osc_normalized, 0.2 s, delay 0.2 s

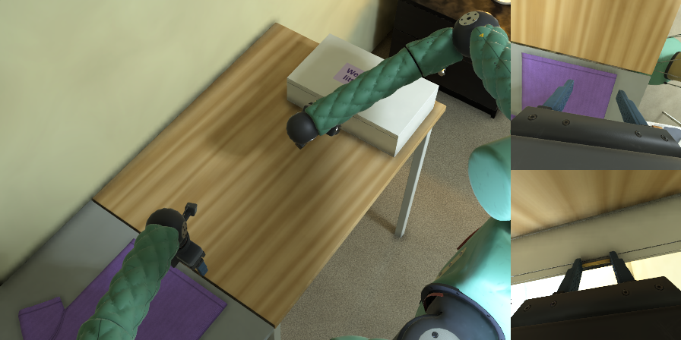R 736 -415 94, 6 -85 -52, 100 7 1, 50. L 687 243 181, 1 -18 -98, -100 -7 0, 79. Base. Camera 0 697 1670, 41 -41 -81, -75 -66 -4

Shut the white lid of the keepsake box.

[0.002, 0.000, -0.002, 0.000, 0.000, 0.000, 0.12, 0.000, 0.000, 0.000, 0.000, 0.000, 0.000, -0.43, 0.000, 0.000, 0.000]
